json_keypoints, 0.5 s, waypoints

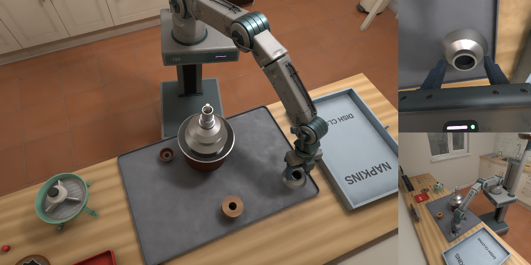R 732 342 43, 29 5 -96, -18 98 0, 66. Camera 1014 -48 929, -48 5 -88, 9 100 0
{"arm": {"points": [697.7, 335.4, 157.3, 740.0, 299.1, 42.7, 724.9, 384.0, 42.6]}}

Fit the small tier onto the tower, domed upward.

{"arm": {"points": [698.0, 335.6, 154.5, 737.1, 317.5, 39.9, 728.5, 366.0, 39.8]}}
